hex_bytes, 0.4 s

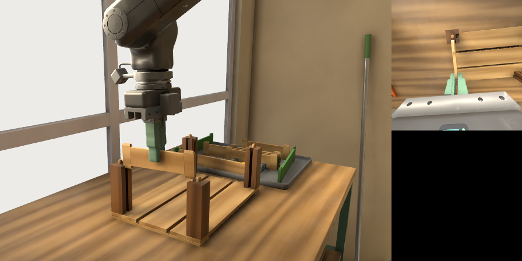R -68 182 607, 5 100 -3, 51 0 86, 5. Base. Camera 331, 0 22 98, 100 -2 0

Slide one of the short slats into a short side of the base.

7FB7FC8958028B9801FFF800800800
